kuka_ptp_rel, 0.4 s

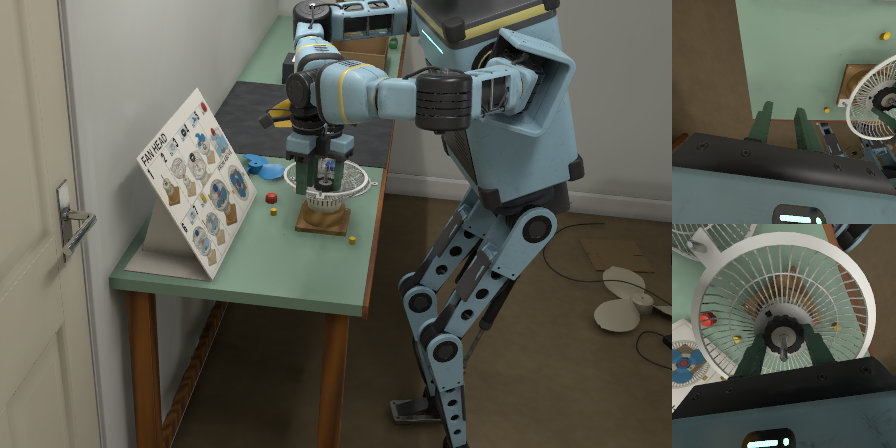R joints 106 5 -104 99 -96 76 43, 380 49 107, 0 0 -100, -79 61 0, 51. L joints 125 51 -112 109 -84 78 27, 464 259 207, 0 1 -100, -49 -87 -1, 31. Torso joints 462. Base. Camera 733 1821 991, -19 -86 -48, -98 18 6

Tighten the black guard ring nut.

R: GRIP(66.4)
